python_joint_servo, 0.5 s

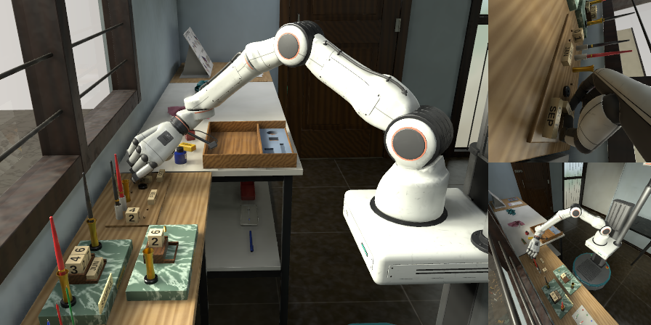R joints 40 55 73 -93 -64 29, 762 -347 17, 63 -20 -75, 35 94 4, 2, tips 24 48 154, 26 82 156, 9 62 93, -14 58 83, -30 58 75. Torso joints 478. Base. Camera 458 903 592, -2 -92 -39, -100 2 -1
arm.servo_j([0.696, 0.955, 1.267, -1.621, -1.116, 0.508])
arm.gripper.move(0.002)
arm.move_thumb(0.024, 0.048, 0.154)
arm.move_index(0.026, 0.082, 0.156)
arm.move_middle(0.009, 0.062, 0.093)
arm.move_ring(-0.014, 0.058, 0.083)
arm.move_little(-0.030, 0.058, 0.075)
torso.move(0.478)
base.move(0.000, 0.000, 0.000)

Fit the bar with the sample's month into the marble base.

arm.servo_j([0.696, 0.879, 1.320, -1.645, -1.159, 0.541])
arm.gripper.move(0.000)
arm.move_thumb(0.025, 0.053, 0.152)
arm.move_index(0.026, 0.077, 0.153)
arm.move_middle(0.009, 0.063, 0.089)
arm.move_ring(-0.015, 0.061, 0.080)
arm.move_little(-0.030, 0.059, 0.072)
